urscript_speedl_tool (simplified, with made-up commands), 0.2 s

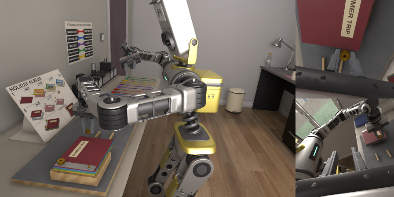R -82 209 1039, 8 25 -96, -93 36 1, 35. L -241 439 782, 0 100 0, -98 -1 21, 24. Base. Camera 545, 1 34 94, 100 -4 0

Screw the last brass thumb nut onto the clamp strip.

right: speedl(in_tool([0.000, 0.000, 0.000, 0.00, 0.00, 0.00]), a=5)
right: rq_move(175)
left: speedl(in_tool([0.184, -0.089, -0.050, 0.02, -0.02, -0.64]), a=5)
left: rq_move(254)
set_base([0.000, 0.000, 0.00])
